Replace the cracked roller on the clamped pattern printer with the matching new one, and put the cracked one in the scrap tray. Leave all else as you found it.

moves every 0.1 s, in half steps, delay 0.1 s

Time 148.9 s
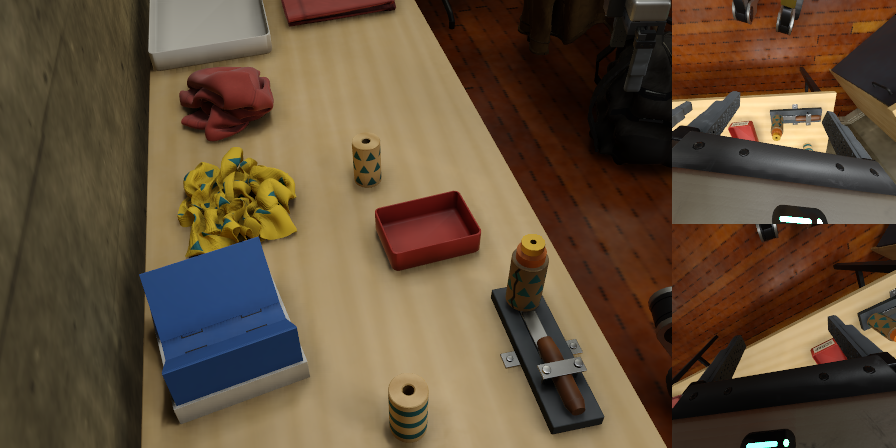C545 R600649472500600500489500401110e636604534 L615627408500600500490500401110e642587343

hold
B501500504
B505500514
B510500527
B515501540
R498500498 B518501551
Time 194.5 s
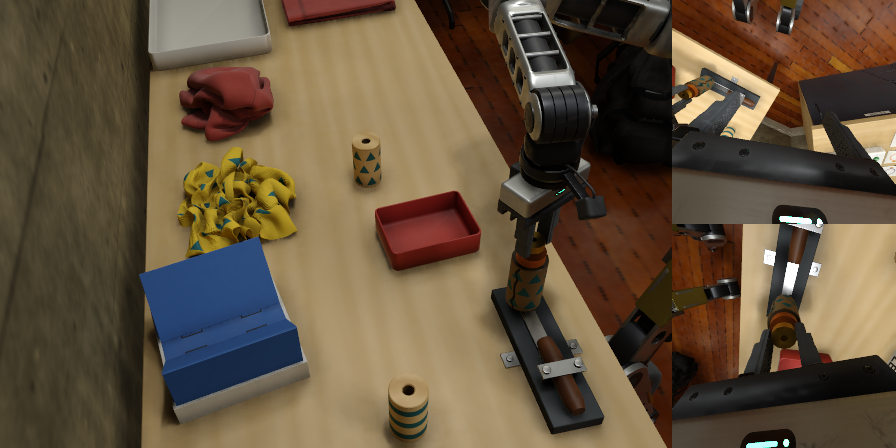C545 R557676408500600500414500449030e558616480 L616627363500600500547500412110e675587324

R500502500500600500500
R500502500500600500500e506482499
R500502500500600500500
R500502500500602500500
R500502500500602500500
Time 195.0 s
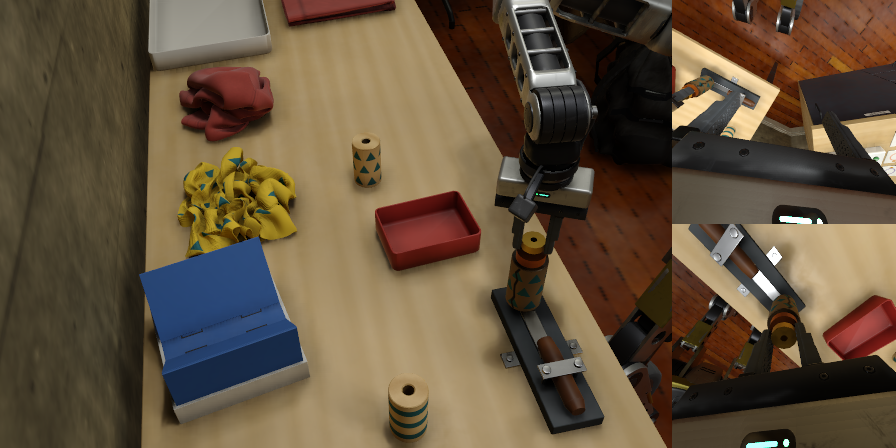C545 R557676408500600500408500540030e559612480 L616627363500600500547500412110e675587324

R500502500500600500500e508480499
R500502500500600500500
R500502500500594500500
R500502500500558500500
R500502500500520500500
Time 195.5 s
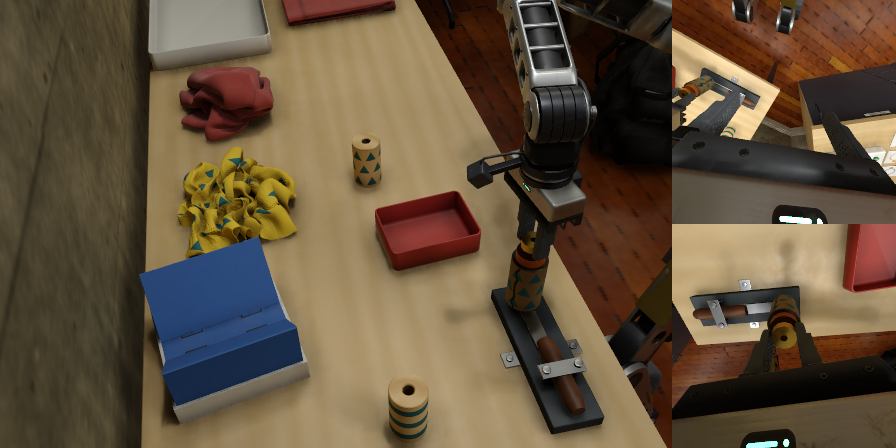C545 R557676408500600500473500596030e561608479 L616627363500600500547500412110e675587324

hold
hold
R500500500500454500500
R502500500500408500500
R500500500500392500500e494514503
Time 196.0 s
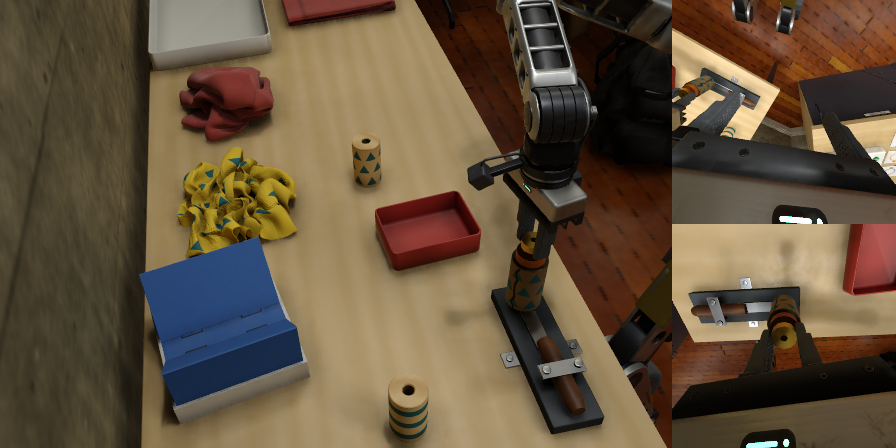C545 R557676408500600500455500589030e561608479 L616627363500600500547500412110e675587324

R500500500500390500500
R500500500500390500500
R500500500500392500500
R500498500500392500500
R500498500500390500500e496512504
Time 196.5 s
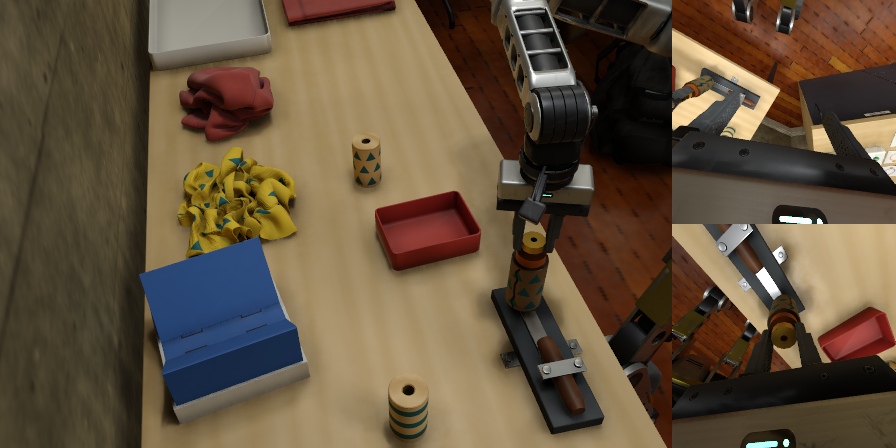C545 R557676408500600500400500508030e559613480 L616627363500600500547500412110e675587324

R500498500500390500500
R500498500500392500500
R500498500500392500500
R500498500500390500500e496510504
R500496500500390500500
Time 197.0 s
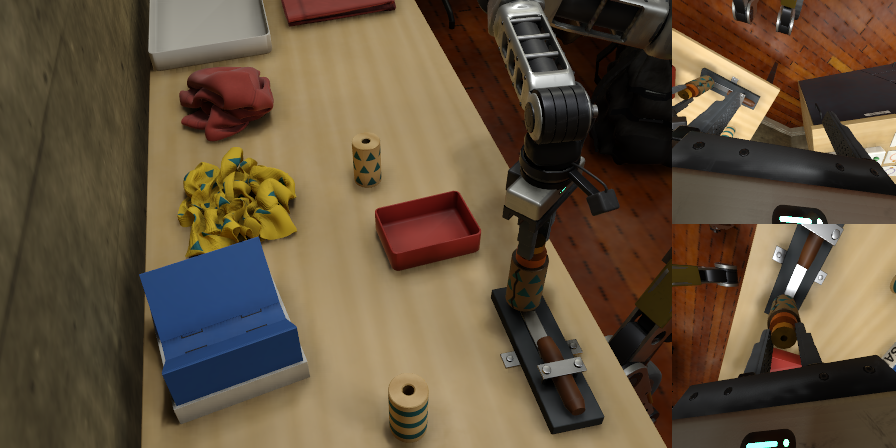C545 R557676408500600500441500419030e557618480 L616627363500600500547500412110e675588324

R500496500500392500500
R500496500500392500500
R500496500500390500500e498506500
R500496500500390500500
R500496500500390500500
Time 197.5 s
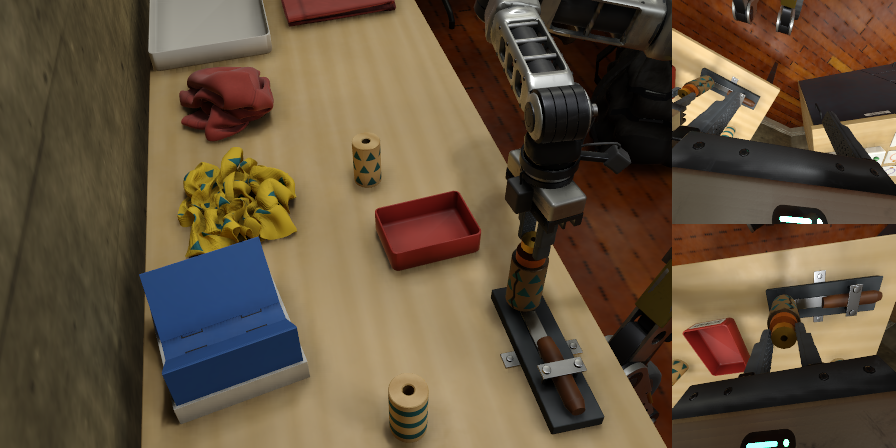C545 R557676408500600500539500408030e556621480 L616627363500600500547500412110e675587324

R500496500500392500500
R500500500500400500500e500504500
R500500500500436500500
R500498500500476500500
hold
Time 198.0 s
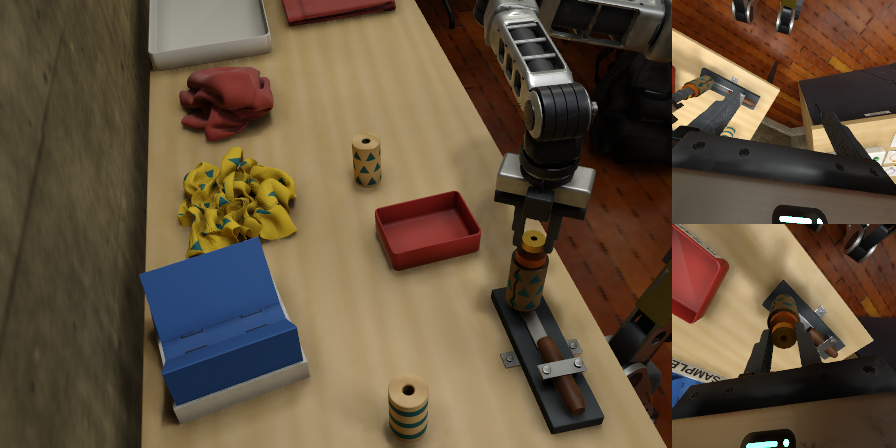C545 R557675408500600500593500463030e556623481 L616627363500600500547500412110e675588324

R500500500
hold
R500494500
R500486500
R500472498500502500500
R497466494500506500500
R488474479500518500500
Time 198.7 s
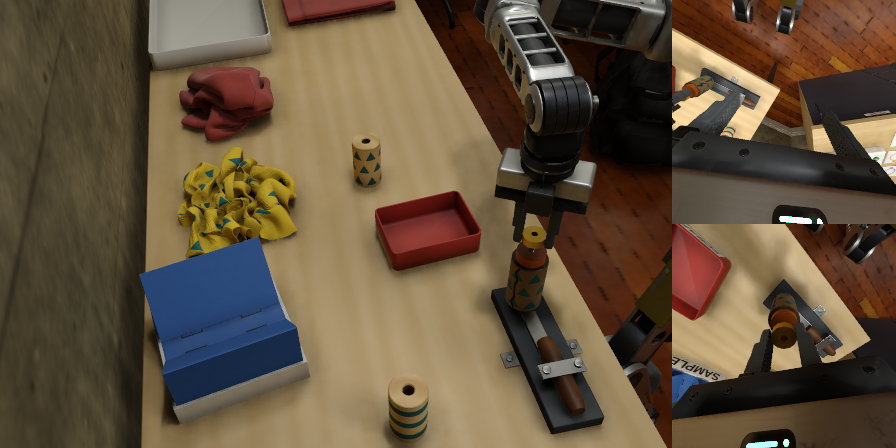C545 R557672408500600500593500463030e556622480 L616627363500600500547500412110e675588324

R476486460500534500500
R464506439500550500500
R457526426500564500500
R452542422500568502500
R455554426500562502500
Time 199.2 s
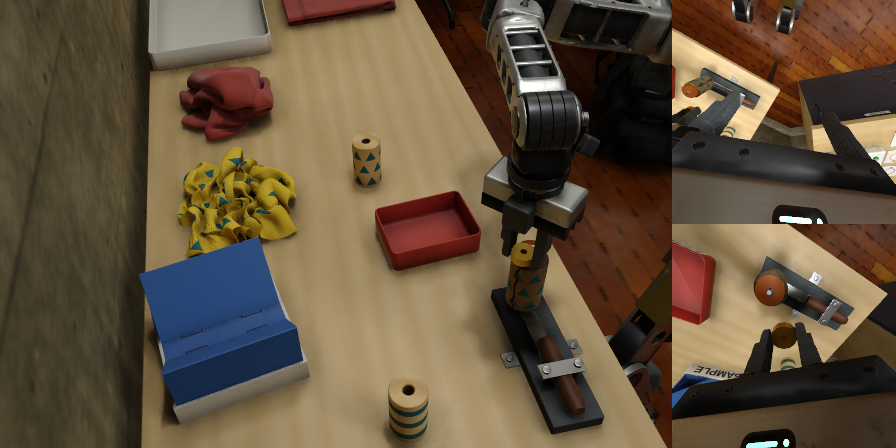C545 R550671396501600500573500432030e557621467 L616627363500600500547500412110e675588324

R462570437498552500500
R469582449498544500500
R478594464500532502500
R486598475500522502500
R493592487
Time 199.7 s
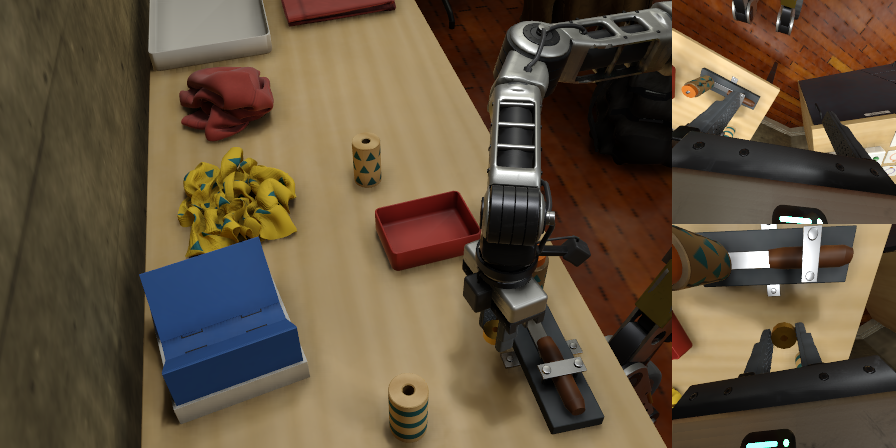C545 R541690380500600501535501406030e559631449 L616627363500600500547500412110e675588324

R496578496498504500500
R500558500
R500538500
R500522500
R500512500
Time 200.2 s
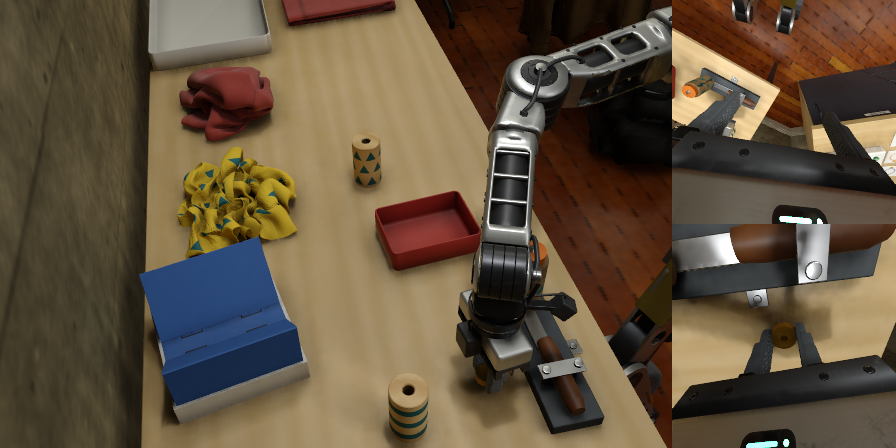C545 R540709378500600500530500404030e560641446 L616627363500600500547500412110e675588324

R500504500
hold
hold
R500500500500500500526
hold
hold
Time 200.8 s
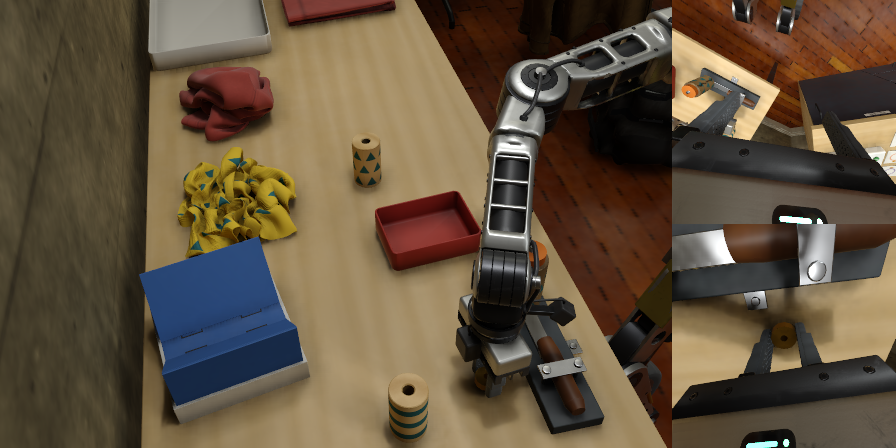C545 R540711378500600500530500405030e560642446 L616627363500600500547500412110e675588324

hold
R500494500
R500484502
R502464504
R505442508e495460513
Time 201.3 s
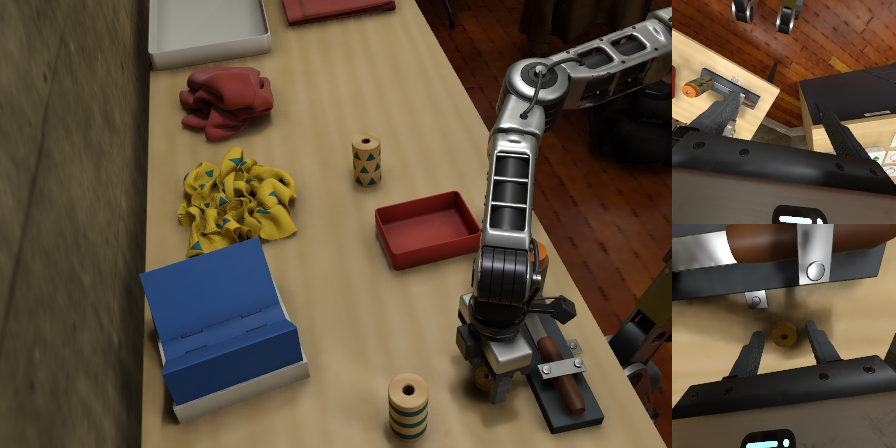C545 R540709378500600500530500405056e560641446 L616627363500600500547500412110e675588324

R507420511500502500500
R510404517
R514398521
R514398525500502500500
R519410532500504500500
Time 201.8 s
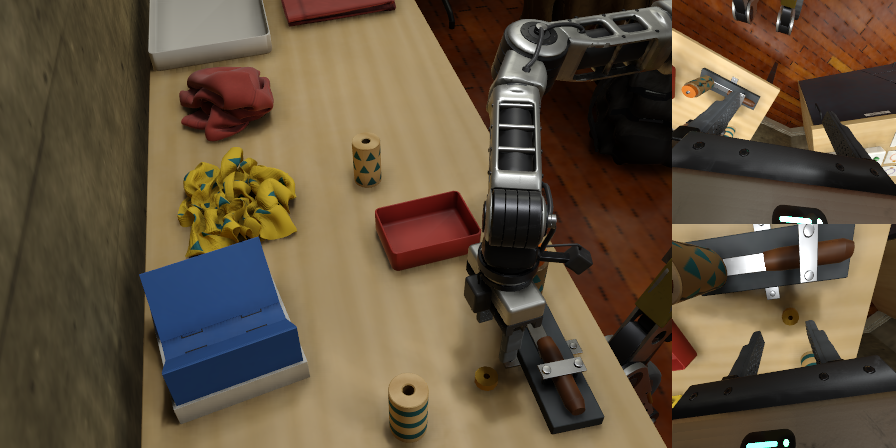C545 R543684383500600500529500404056e559625454 L616627363500600500547500412110e675587324

R527428546502504498500
R538452561502506498500
R546476576500508500500
R546494580500508500500
R541506570500506498500e501494572
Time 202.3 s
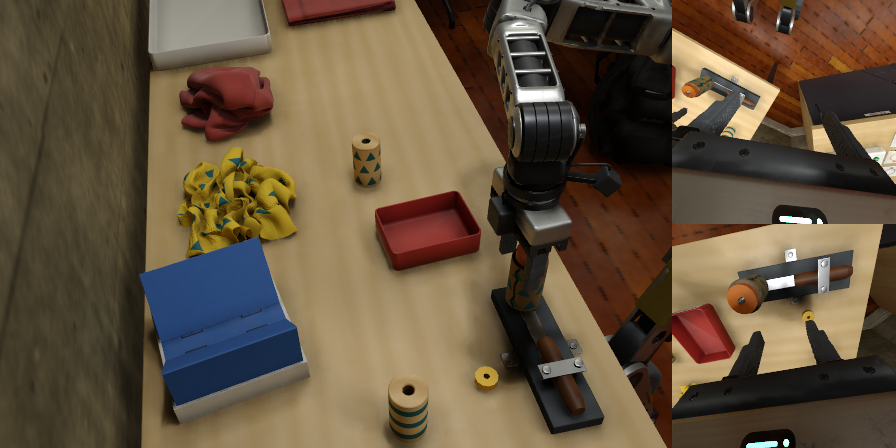C545 R552670399499600500523500403056e557619473 L616627363500600500547500412110e675587324

R531510551502506498500
R519510528
R507508511
R502506504
R500502502500500500500
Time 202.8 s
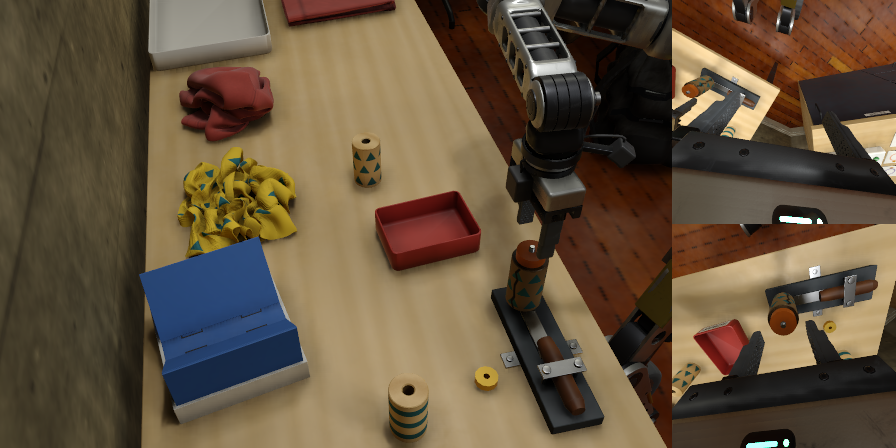C545 R557672408500600500520500402056e557619480 L616627363500600500547500412110e675587324

R500500500
hold
R500504498
R500512500
R500522500
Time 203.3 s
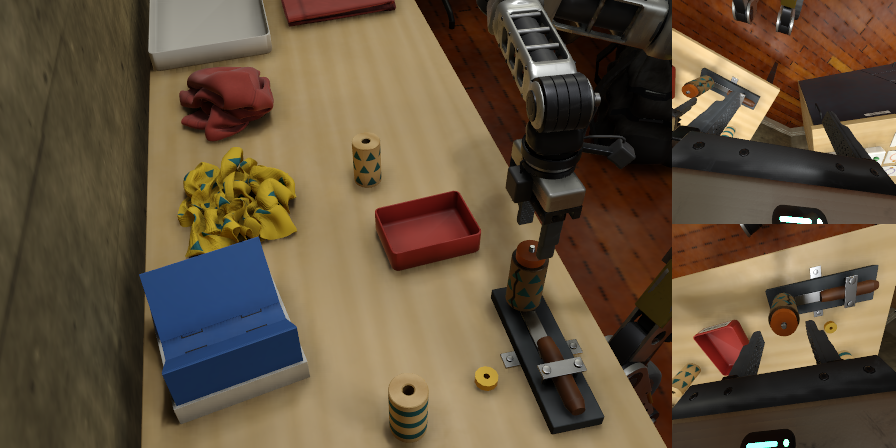C545 R557672408500600500520500402056e557619480 L616627363500600500547500412110e675587324

R500532500
R500534500
R500528500
R500518500
R500508500
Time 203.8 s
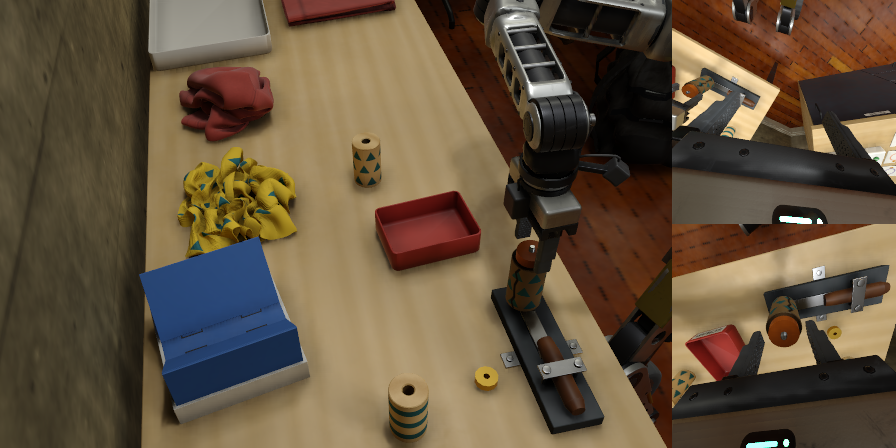C545 R557680408500600500520500402056e556622480 L616627363500600500547500412110e675587324

hold
hold
R500500500500500500460
R500500500500500500460
R500500500500500500460
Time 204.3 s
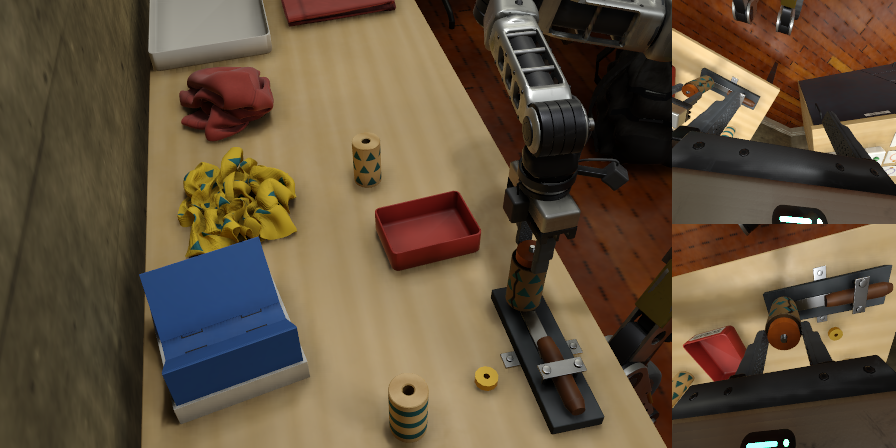C545 R557681408500600500520500402039e556623480 L616627363500600500547500412110e675587324

R500500500500500500490
R500496500500500500490
R500488500500500500490
R500476500
R500464500
R498454500
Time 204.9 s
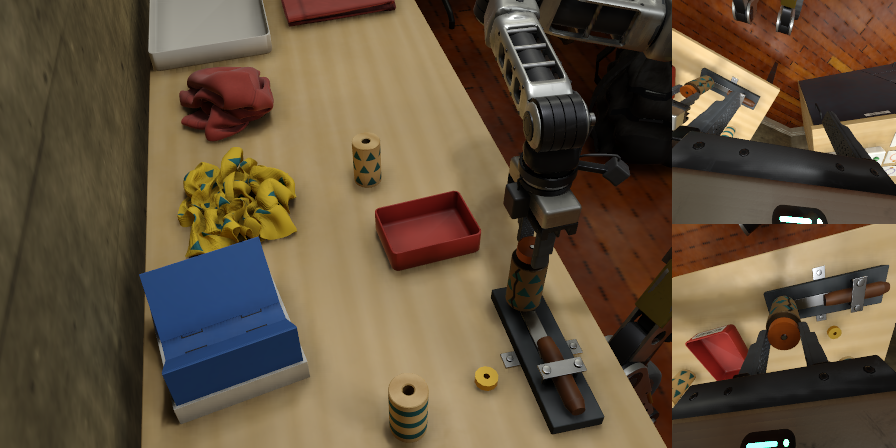C545 R557677408500600500520500402039e557621481 L616627363500600500547500412110e675587324

R496448498
R483458496
R463476490500502500500
R438500482e498502476
R417522474e497508464
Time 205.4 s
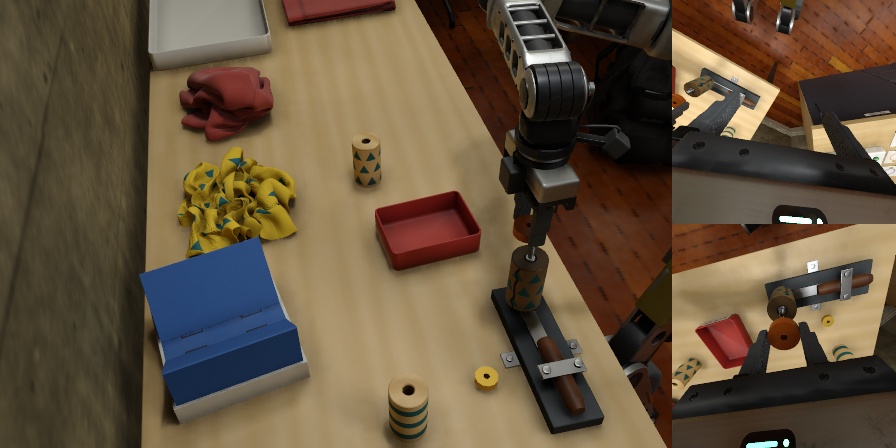C545 R553667407500600500519500402039e557618479 L616627363500600500547500412110e675587324

R405536469500502500500
R401546469
R407558473
R419570476500502502500
R434584478
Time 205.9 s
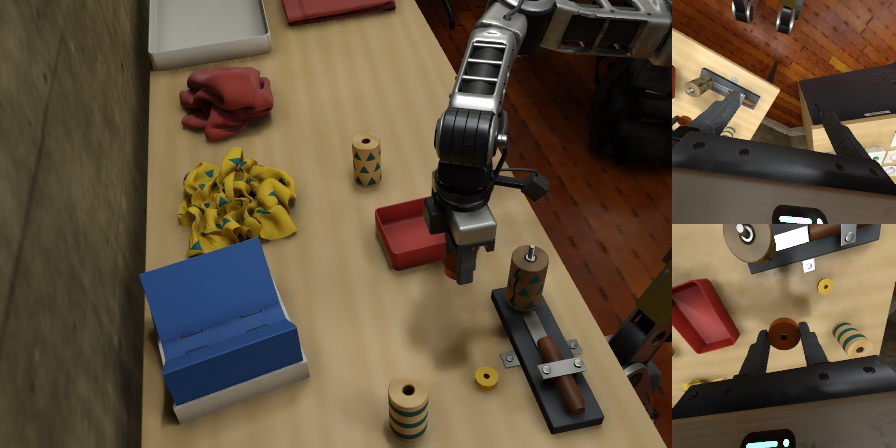C545 R529677399501600500518500402039e556624466 L616627363500600500547500412110e675587324

R450596485
R467600491
R483594494498500502500
R494576497
R498554498
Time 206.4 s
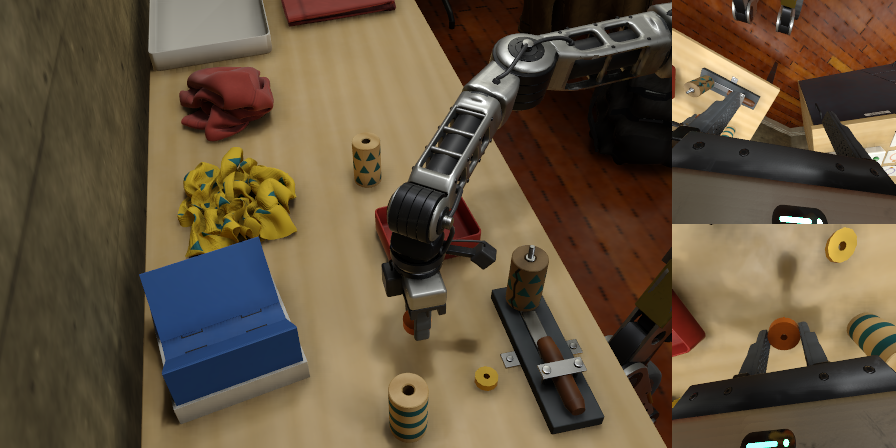C545 R517704395500600500517500401039e557640454 L616627363500600500547500412110e675587324

R498534500
R500520500
R500510500
hold
hold
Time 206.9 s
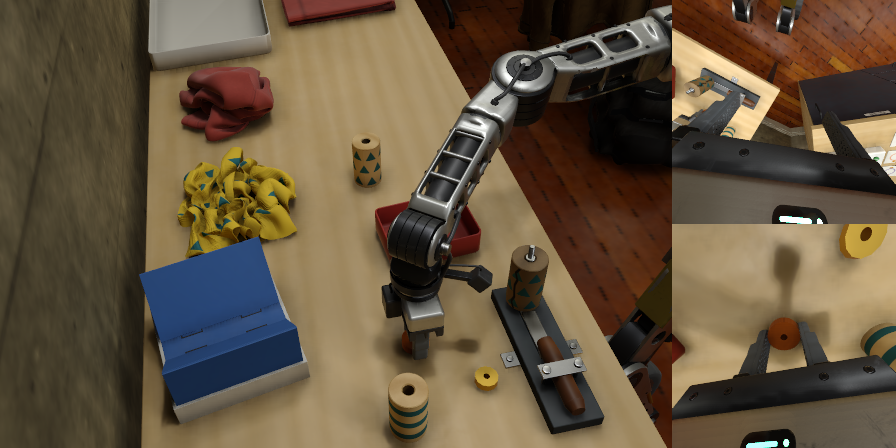C545 R517711395500600500517500401039e557643454 L616627363500600500547500412110e675587324

R500500500500500500531
hold
hold
hold
R502498500
R502488500
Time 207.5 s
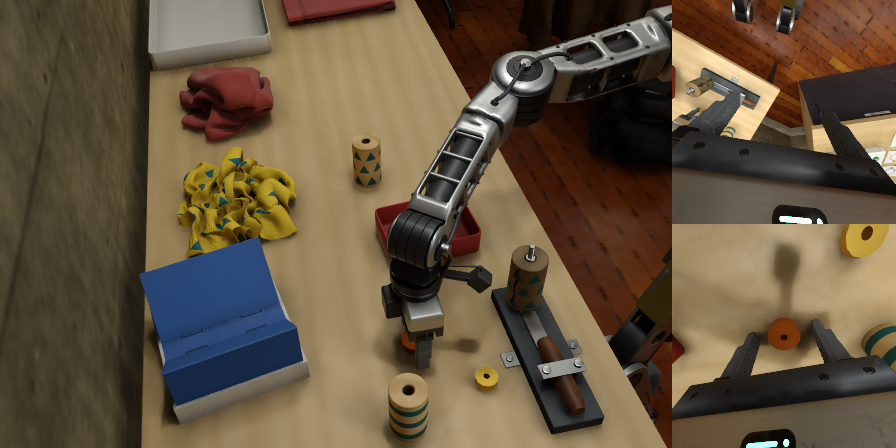C545 R517711395500600500517500401070e557643454 L616627363500600500547500412110e675587324

R502474500
R506450501
R515428505
R525408510
R533398511
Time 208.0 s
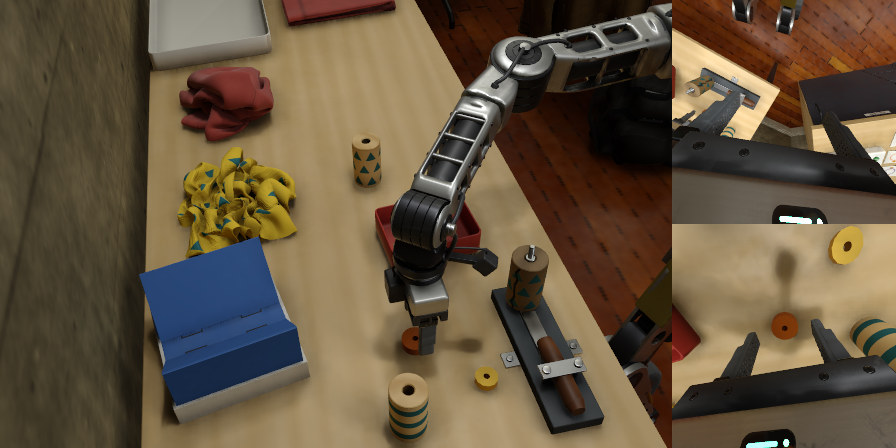C545 R519701396500600500517500401070e556638457 L616627363500600500547500412110e675587324

R539396512
R546402514e503444532
R558420518500498498500e506446542
R575444523e505460548
R589470528502498500500
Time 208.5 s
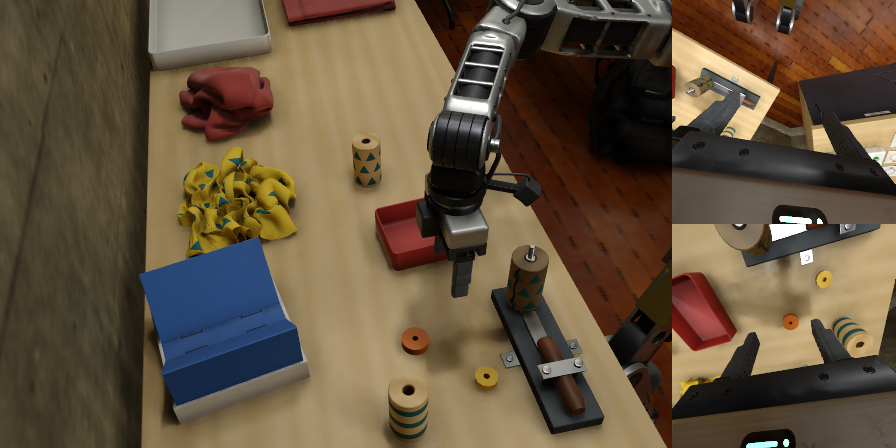C545 R530675400500600499518499402070e556622467 L616627363500600500547500412110e675587324

R599492531
R593516527500498498500
R577538523
R548562513
R525576508
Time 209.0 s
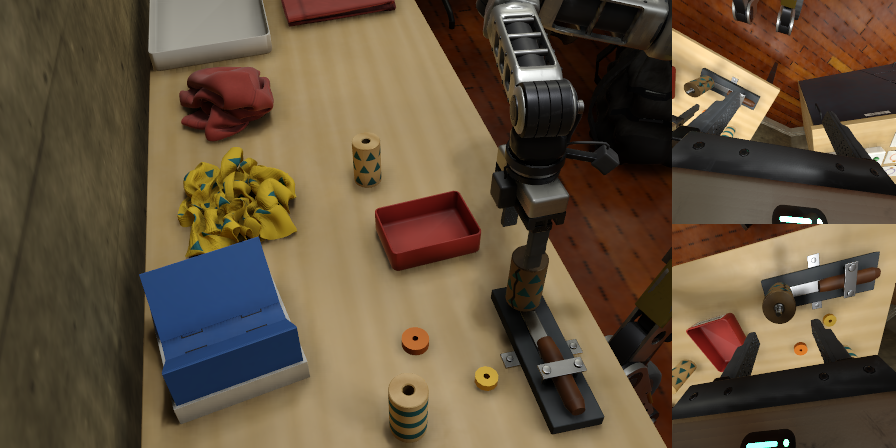C545 R554674407499600500519500402070e557620480 L616627363500600500547500412110e675587324

R510574503
R502562500
R500542500
R500524500
R500510500
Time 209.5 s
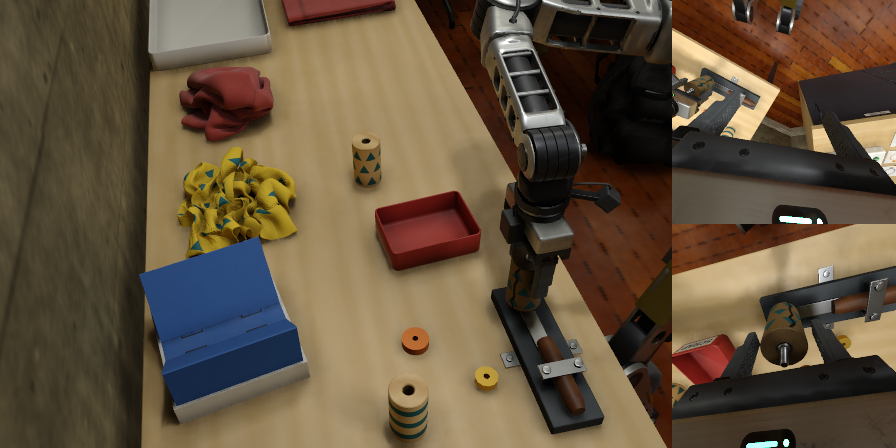C545 R557691408500600500519500402070e555628480 L616627363500600500547500412110e675587324

hold
hold
hold
R500500500500498500460
R500500500500500500460
R500500500500500500460
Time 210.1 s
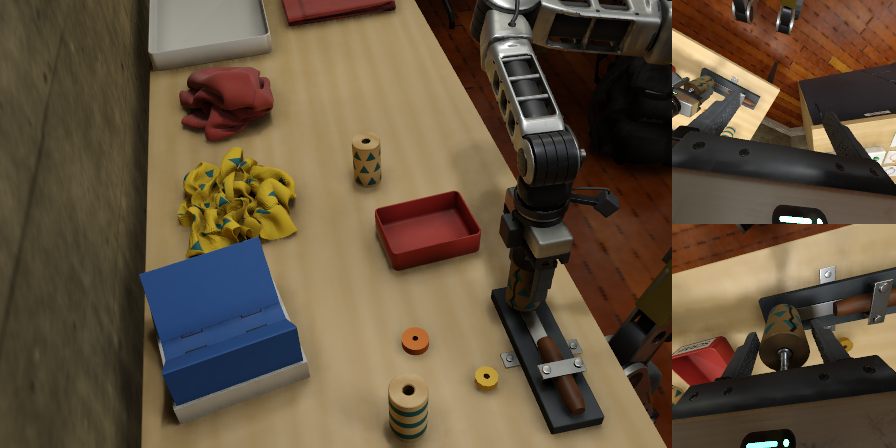C545 R557693408500600500520500402055e555629480 L616627363500600500547500412110e675587324

R500500500500500500490
R500494500500500500490
R500482500500500500490e502486502
R500462500e504476502
R500442500e506470501
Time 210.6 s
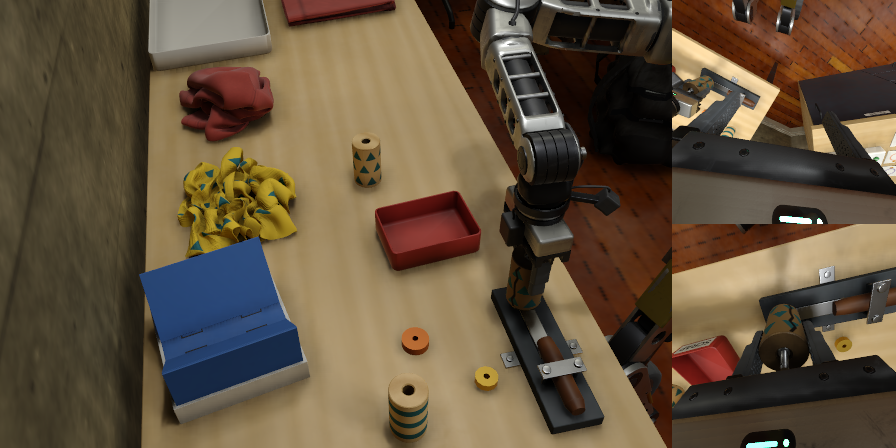C545 R557691408500600500520500402050e555627480 L616627363500600500547500412110e675587324

R500426500
R500414500
R500410500
R500410500
R496418504
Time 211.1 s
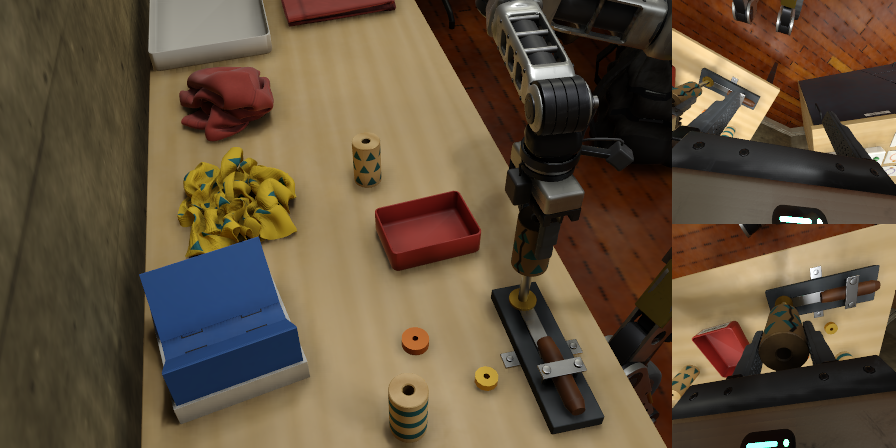C545 R557671408500600500520500402050e557619481 L616627363500600500547500412110e675588324

R489432513
R475458531
R459490552e506500544
R444516570500502500500e506514560
R435534581e504528566
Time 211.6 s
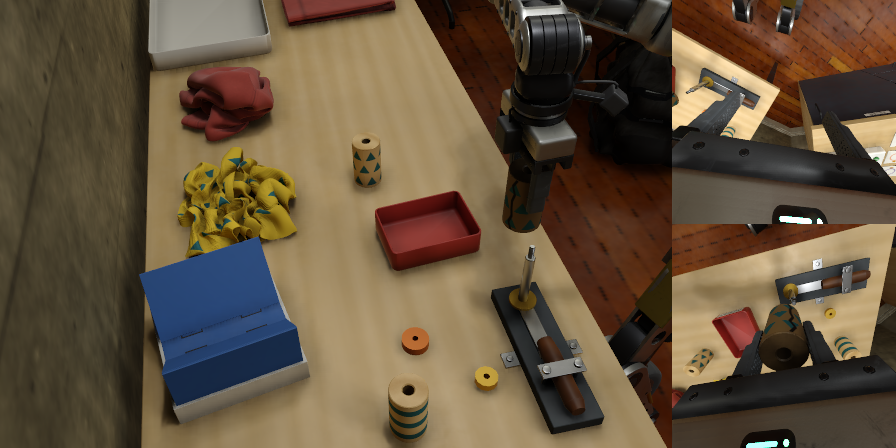C545 R552657415500600500520500402050e559614486 L616627363500600500547500412110e675588324

R434542583e506534566
R434544585e510532559
R437546580
R443552572500502502500
R453556557
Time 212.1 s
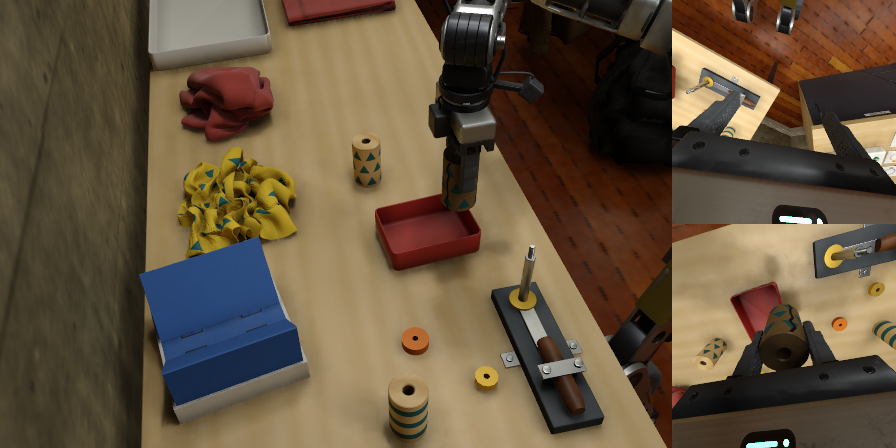C545 R534668437501600500519499402050e561623503 L616627363500600500547500412110e675587324

R466558541
R479552528
R488536517
R495520509
hold
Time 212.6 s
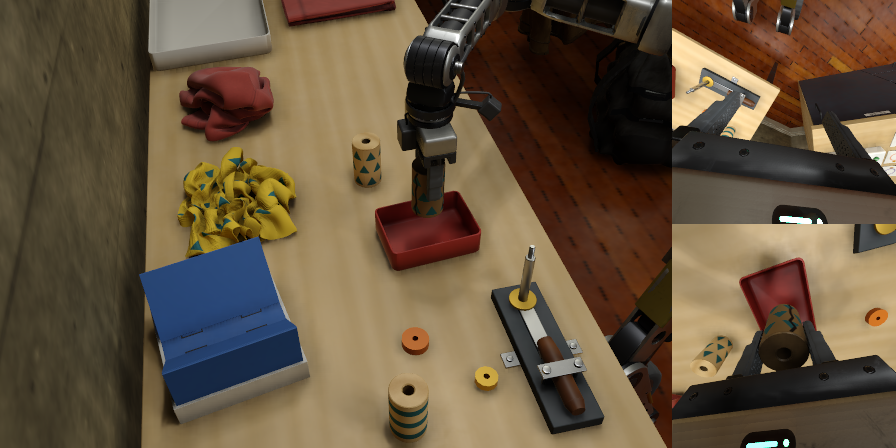C545 R525682447500600500518500402050e563629509 L616627363500600500547500412110e675587324

hold
hold
hold
R500506498
R500518498
R500534500
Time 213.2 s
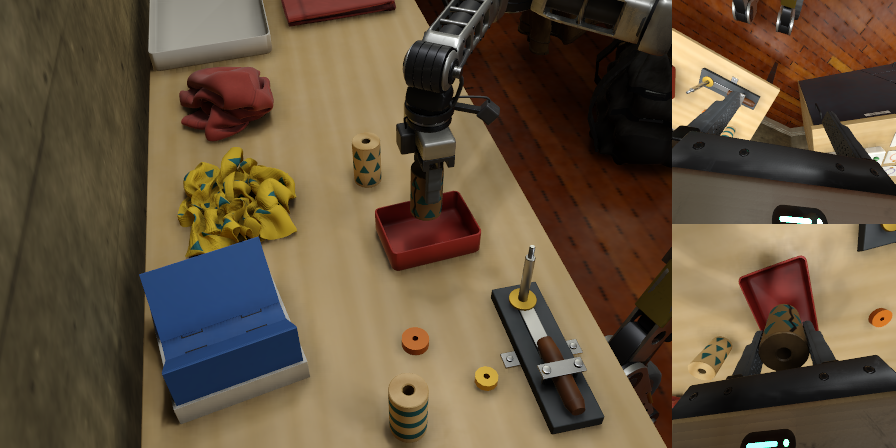C545 R525685448500600500518500402050e563630509 L616627363500600500547500412110e675587324

R500544502
R500548502
R500546500e498510498
R500538500e498504496
R500528500
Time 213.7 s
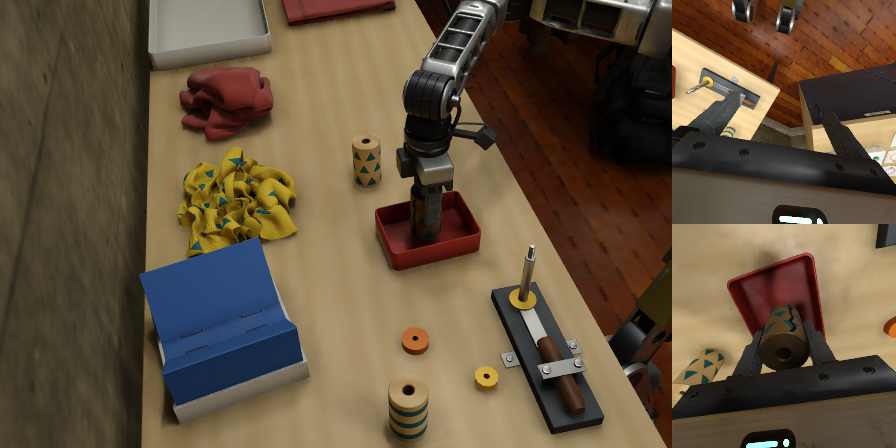C545 R525696448500600500518500402050e562633509 L616627363500600500547500412110e675587324

R500516500500500500500
R500508500
hold
hold
hold
R500500500500500500523
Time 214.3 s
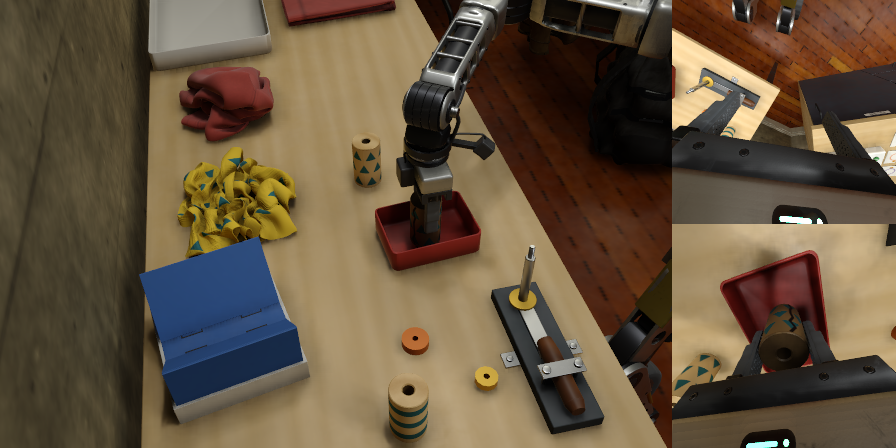C545 R525699448500600500518500402050e562634509 L616627363500600500547500412110e675587324

hold
hold
hold
R502494500
R502484500
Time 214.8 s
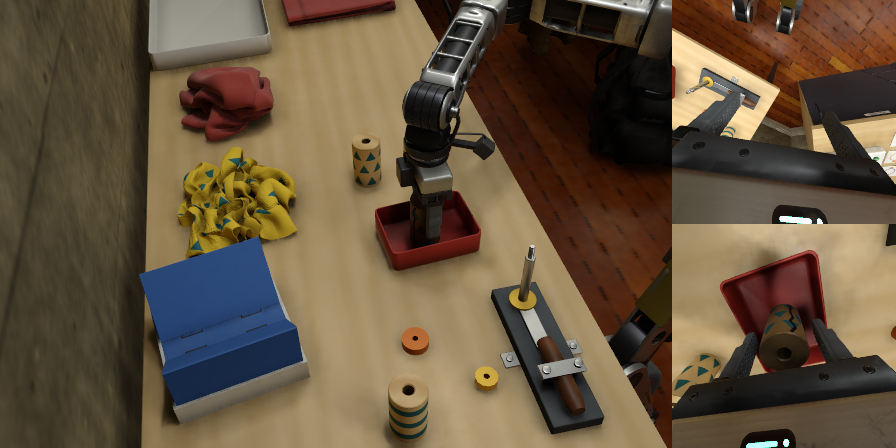C545 R525699448500600500518500402073e562634509 L616627363500600500547500412110e675587324

R500466500
R500446500
R496434504500502500500
R491434515500506500500
R479446534500514500500
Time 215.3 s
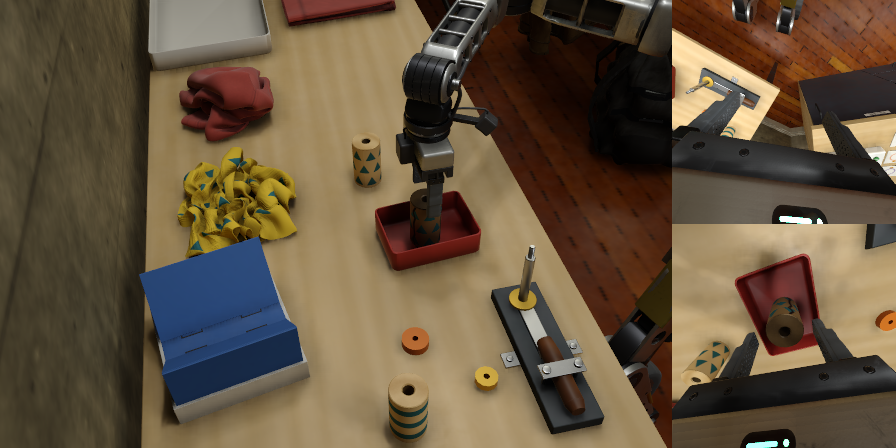C545 R525686448500600500517500401073e563631510 L616627363500600500547500412110e675587324

R467464557500524500500
R457482576500532498500
R450494589500538500500
R447502596502540500500
R445508596502540500500e509498513
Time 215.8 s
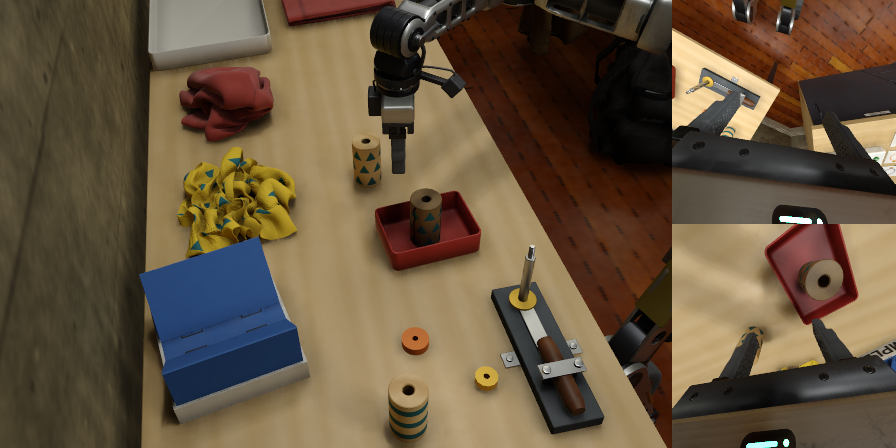C545 R514679467500600500490500401073e566630515 L616627363500600500547500412110e675588324

R448512589500536500500
R457516574500530502500
R469518555502522502500
R481514532502514500500
R491510515500506500500
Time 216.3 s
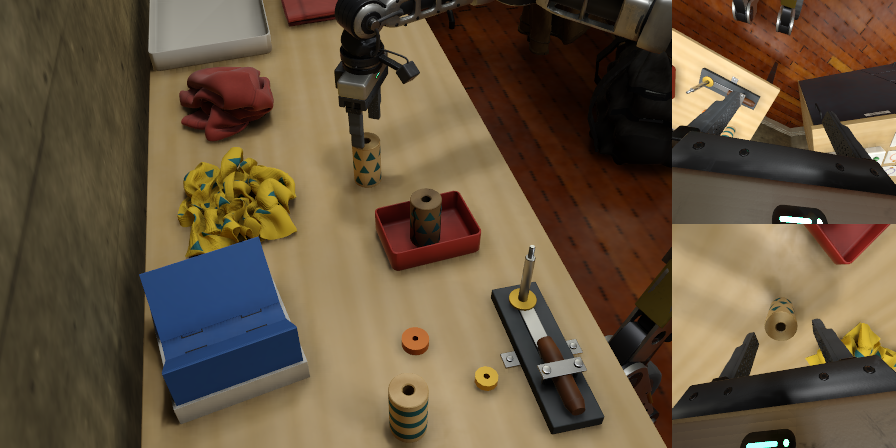C545 R502683487500600500462500407073e567631517 L616627363500600500547500412110e675587324

hold
hold
hold
R502508498
R502518498
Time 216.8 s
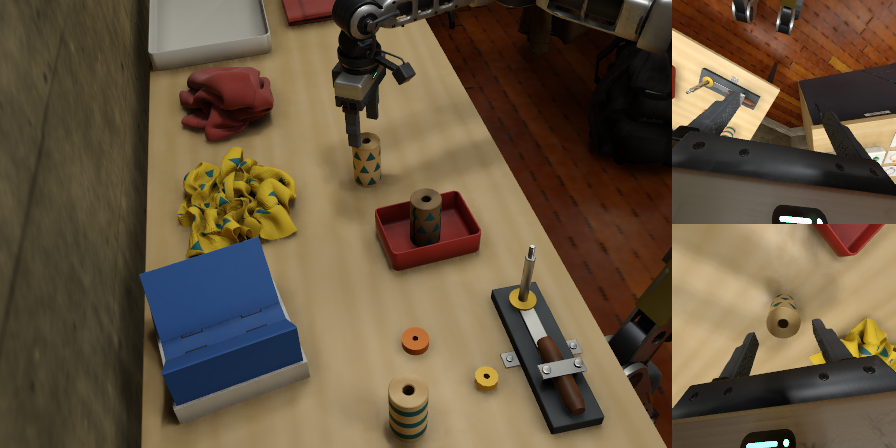C545 R502684488500600500461500408073e567632517 L616627363500600500547500412110e675587324

R502532500
R502542500
R502546500
R500544500
R500532500
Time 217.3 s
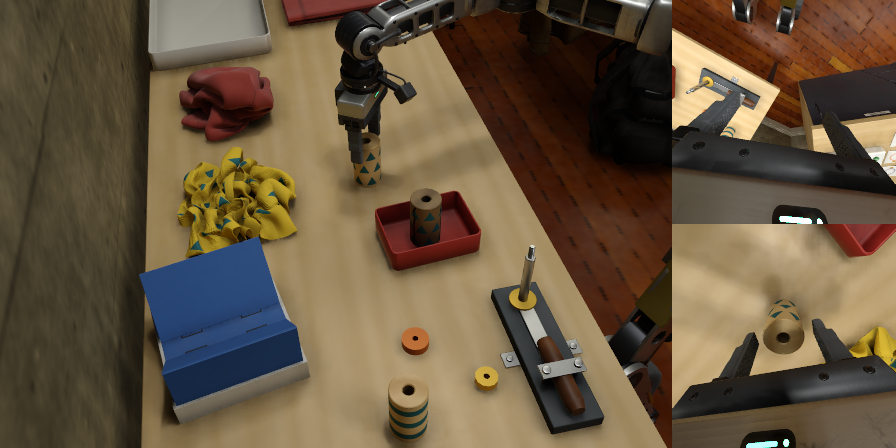C545 R502695488500600500461500408073e567635518 L616627363500600500547500412110e675587324

R500520500
hold
R500502500
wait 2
R500500500500500500460
R500500500500500500460
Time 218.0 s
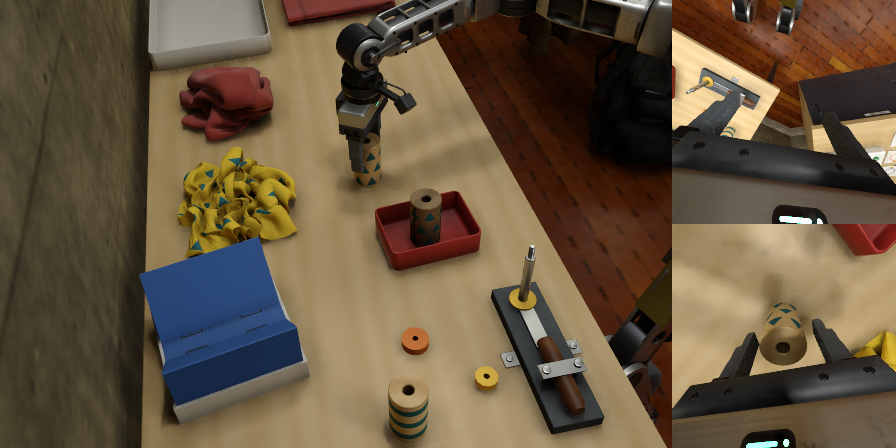C545 R502698488500600500461500408073e567636518 L616627363500600500547500412110e675587324

R500500500500500500460
R500500500500500500460
R500500500500500500490
R500500500500500500490
R500494500500500500490
R502484500
R502464500
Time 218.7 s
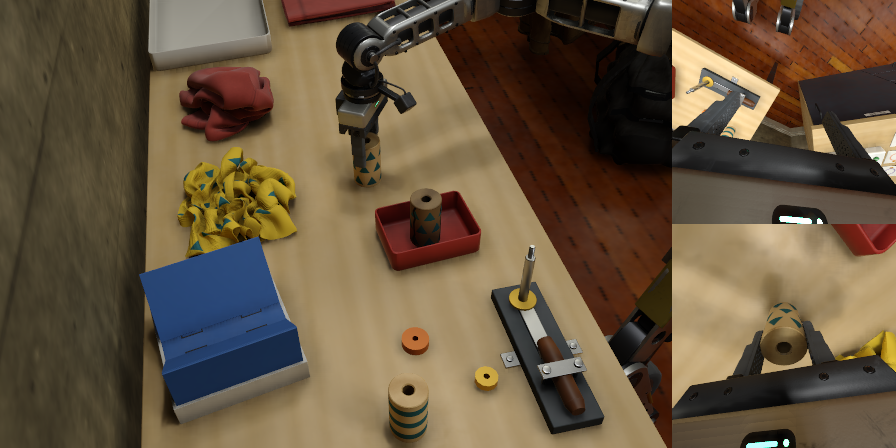C545 R502697488500600500461500408049e567636518 L616627363500600500547500412110e675587324

R502442498
R507428487500498500500
R517420472500494500500
R530420453500490500500
R542424436500486500500
